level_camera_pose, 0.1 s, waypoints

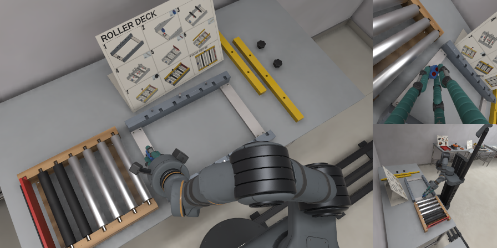R -71 861 259, -34 75 57, -39 -66 65, 26. Base. Camera 1783, 4 92 39, 100 -5 0
R482715315466575557461434565026 B500500500

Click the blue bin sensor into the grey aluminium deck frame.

R483718315467575557462434565022 B500499500
